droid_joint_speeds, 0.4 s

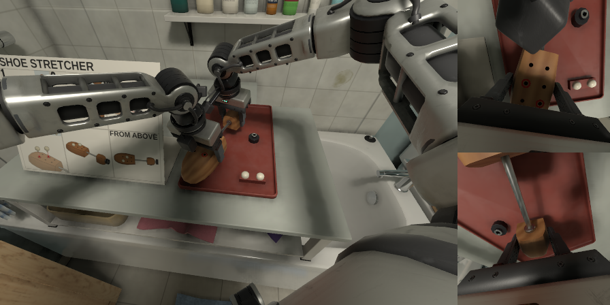R joints 105 33 -124 79 -89 70 -83, 558 -265 61, 16 -22 -96, 80 61 -1, 54. L joints 95 -2 -103 79 -91 64 -150, 453 -129 69, 17 -23 -96, -79 -61 1, 81. Torso joints 373. Base. Head -26 46. Camera 112 -35 427, 62 -30 -72, -43 -90 0

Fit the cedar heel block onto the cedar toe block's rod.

[-0.19, -0.06, -0.01, -0.22, -0.03, -0.13, -0.11, 0.59, -0.16, -0.11, -0.07, -0.24, -0.06, -0.09, -0.11, 0.35, 0.000, 0.000, 0.000, 0.000, 0.00, 0.00]
